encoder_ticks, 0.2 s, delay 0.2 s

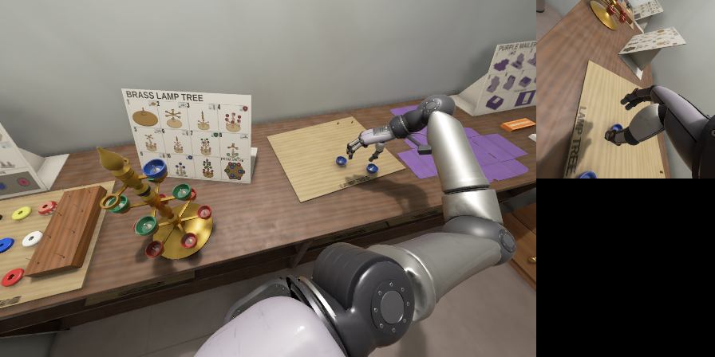R joints 123 113 79 88 -69 -95 -63, 299 -501 130, 0 1 -100, 72 70 1, 50, tips 12 8 105, 20 71 105, 5 70 105, -8 34 55. Torso joints 693. Base. Head -31 54. Camera 112 -40 557, 51 -30 -81, -51 -86 0
3452,3335,2952,3045,1265,971,1329,50,12,8,105,20,71,105,5,70,105,-8,34,55,693,0,0,2048,1697,2662

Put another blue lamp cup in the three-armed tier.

3438,3198,2817,2651,1325,936,975,51,13,7,105,20,71,105,5,71,106,-8,33,54,693,0,0,2048,1698,2661
